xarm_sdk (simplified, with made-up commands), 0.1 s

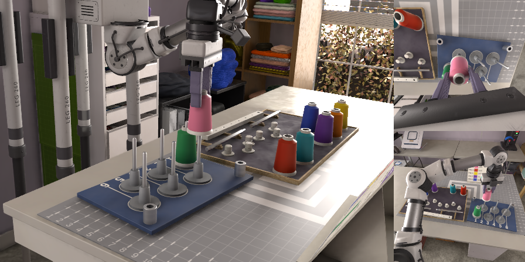R 713 -271 195, 0 -1 -100, 27 -96 1, 42. Base. Camera 1244 -1022 436, -55 77 -32, 81 59 4
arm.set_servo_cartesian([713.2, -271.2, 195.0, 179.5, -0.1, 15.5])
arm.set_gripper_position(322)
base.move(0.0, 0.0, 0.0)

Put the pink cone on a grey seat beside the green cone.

arm.set_servo_cartesian([713.2, -271.2, 159.0, 179.5, -0.1, 15.5])
arm.set_gripper_position(247)
base.move(-0.2, 0.0, 0.0)
